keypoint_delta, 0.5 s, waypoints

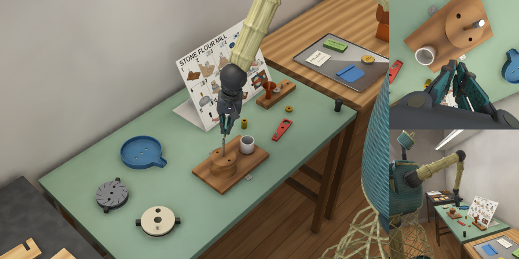R 74 1158 1243, -8 99 8, -99 -9 10, 7. Base. Camera 1299, -2 69 73, 100 3 0

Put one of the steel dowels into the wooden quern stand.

R457509465516498487528503478 B500500500
